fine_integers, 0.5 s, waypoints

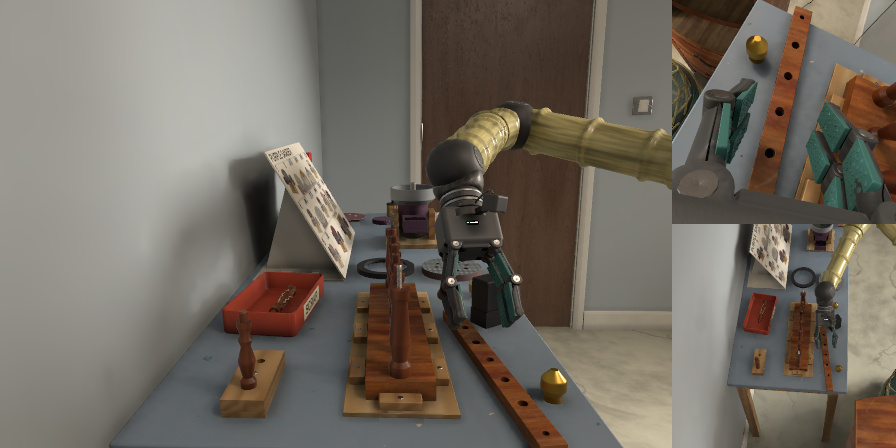R 615 -6 70, -7 65 -76, 99 12 1, 60. Camera 759 612 321, 7 -98 -21, -100 -7 -3
61519,-572,6968,-16877,-19090,-6336,5991

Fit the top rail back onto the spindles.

61363,282,5882,-16870,-19139,-6287,4589
